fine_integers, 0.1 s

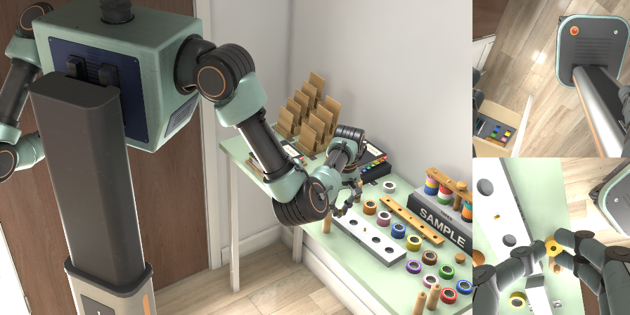R 388 -415 128, 0 0 -100, -77 63 0, 6, tips 0 -13 145, 12 11 146, -12 10 146. L 139 242 139, -1 1 -100, -2 -100 -1, 126, tips 0 75 145, 12 -74 147, -12 -74 147. Base. Camera -836 -768 1206, 71 40 -58, 48 -88 -2
38792,-41494,12753,13413,-28376,0,605,0,-1267,14464,1152,1088,14643,-1151,1007,14588,13926,24155,13882,-31303,335,96,12610,0,7515,14544,1152,-7409,14653,-1151,-7409,14653,0,0,0

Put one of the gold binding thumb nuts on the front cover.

41152,-35452,12762,16309,-26822,-15,0,0,-231,13990,1152,71,14253,-1151,212,14289,13935,24173,13863,-31316,334,96,12610,0,7516,14543,1151,-7410,14652,-1152,-7410,14652,4,4,0
